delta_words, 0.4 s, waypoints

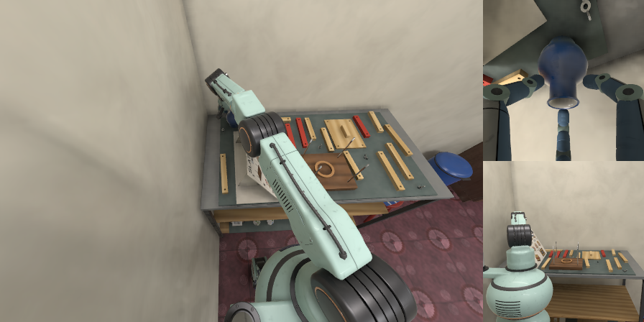R -45 618 719, 19 89 41, -57 -24 79, 60, tips 0 -38 147, 33 19 146, -33 19 146. Base. Camera 737, 0 84 54, 100 0 0

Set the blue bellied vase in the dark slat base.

R right 2 down 5 away 5 tipaway 0 open 1t500500499i500500500m500500500
